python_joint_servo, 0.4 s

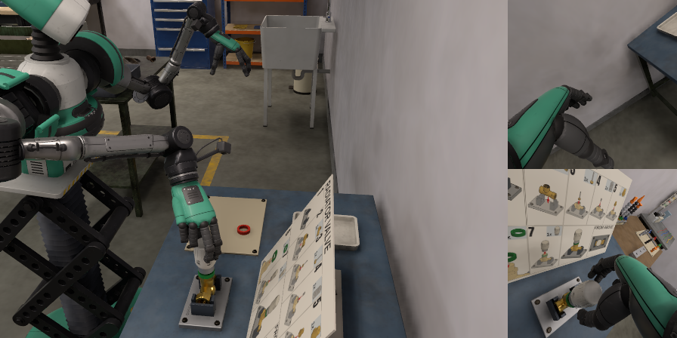R joints 122 62 -125 116 -118 88 -68, 483 -322 152, -1 0 -100, 54 -84 0, 55, tips 15 12 124, 24 82 125, 6 82 126, -10 40 66, -22 39 59. L joints 31 47 25 118 54 -115 5, 420 424 298, 0 0 -100, -100 0 0, 96, tips 15 12 123, 21 -106 124, 4 -106 125, -13 -107 122, -28 -104 102. Torso joints 273. Base. Camera 666 -1027 726, -10 87 -48, 99 11 0
right.servo_j([2.131, 1.077, -2.177, 2.029, -2.067, 1.536, -1.182])
right.gripper.move(0.055)
right.move_thumb(0.015, 0.012, 0.124)
right.move_index(0.024, 0.082, 0.125)
right.move_middle(0.006, 0.082, 0.126)
right.move_ring(-0.010, 0.040, 0.066)
right.move_little(-0.022, 0.039, 0.059)
left.servo_j([0.546, 0.814, 0.434, 2.051, 0.935, -2.008, 0.090])
left.gripper.move(0.096)
left.move_thumb(0.015, 0.012, 0.123)
left.move_index(0.021, -0.106, 0.124)
left.move_middle(0.004, -0.106, 0.125)
left.move_ring(-0.013, -0.107, 0.122)
left.move_little(-0.028, -0.104, 0.102)
torso.move(0.273)
base.move(0.000, 0.000, 0.000)

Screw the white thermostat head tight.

right.servo_j([2.132, 1.412, -2.141, 2.127, -2.128, 1.057, -2.077])
right.gripper.move(0.047)
right.move_thumb(0.015, 0.017, 0.124)
right.move_index(0.023, 0.077, 0.125)
right.move_middle(0.006, 0.077, 0.125)
right.move_ring(-0.010, 0.041, 0.065)
right.move_little(-0.021, 0.039, 0.058)
left.servo_j([0.548, 0.815, 0.433, 2.050, 0.934, -2.007, 0.089])
